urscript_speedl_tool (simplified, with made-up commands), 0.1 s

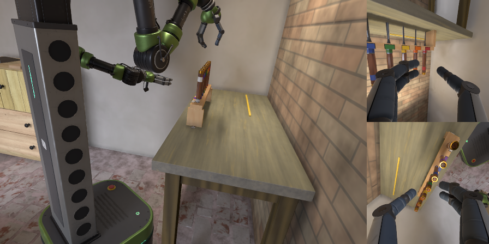R 129 55 1068, 13 97 19, -94 18 -29, 46, tips 0 -32 146, 12 31 147, -12 31 147. L -67 280 1237, 90 19 39, -39 -4 92, 35, tips 0 27 146, 12 -26 146, -12 -25 147. Base. Camera 1181, 3 39 92, 100 -8 0

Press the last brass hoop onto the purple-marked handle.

right: speedl(in_tool([-0.032, -0.046, -0.048, 0.00, 0.00, 0.00]), a=5)
right: rq_move(154)
right: set_thumb([0.000, 0.000, 0.000])
right: set_index([0.000, 0.000, 0.000])
right: set_middle([0.000, 0.000, 0.000])
left: speedl(in_tool([0.000, 0.000, 0.000, 0.00, 0.00, 0.00]), a=5)
left: rq_move(183)
left: set_thumb([0.000, 0.000, 0.000])
left: set_index([0.000, 0.000, 0.000])
left: set_middle([0.000, 0.000, 0.000])
set_base([0.000, 0.000, 0.00])
